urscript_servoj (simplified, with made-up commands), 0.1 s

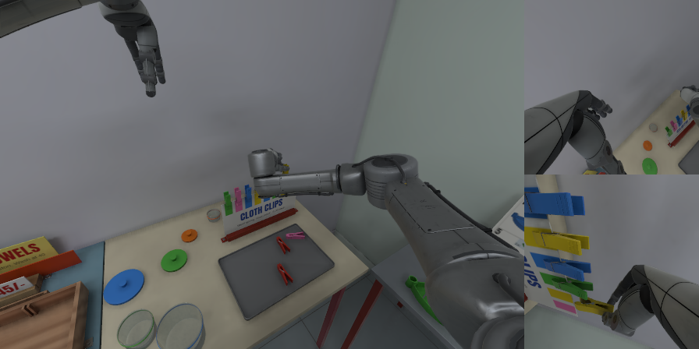R joints 70 47 -84 82 17 -79 38, 819 -356 274, 16 -84 -53, 98 18 0, 3, tips 16 37 133, 17 63 134, 8 49 67, -11 47 60. L joints 107 40 -58 91 76 -100 71, 676 20 638, 0 0 -100, -100 0 0, 104, tips 9 10 133, 25 -112 135, 7 -113 135, -11 -113 131. Torso joints 839. Base. Camera 142 -30 737, 79 -27 -56, -32 -95 0
right: servoj([1.2154, 0.8208, -1.4593, 1.4251, 0.2926, -1.3857, 0.6564])
right: rq_move(248)
right: set_thumb([0.016, 0.037, 0.133])
right: set_index([0.017, 0.063, 0.134])
right: set_middle([0.008, 0.049, 0.067])
right: set_ring([-0.011, 0.047, 0.060])
left: servoj([1.8613, 0.6993, -1.0127, 1.5886, 1.3262, -1.7519, 1.2365])
left: rq_move(0)
left: set_thumb([0.009, 0.010, 0.133])
left: set_index([0.025, -0.112, 0.135])
left: set_middle([0.007, -0.113, 0.135])
left: set_ring([-0.011, -0.113, 0.131])
set_torso([0.839])
set_base([0.000, 0.000, 0.0000])

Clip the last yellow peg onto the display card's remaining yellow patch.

right: servoj([1.2130, 0.8162, -1.4577, 1.4203, 0.2925, -1.3868, 0.6614])
right: rq_move(255)
right: set_thumb([0.019, 0.054, 0.127])
right: set_index([0.019, 0.048, 0.129])
right: set_middle([0.007, 0.049, 0.067])
right: set_ring([-0.011, 0.046, 0.060])
set_base([0.000, 0.000, 0.0001])
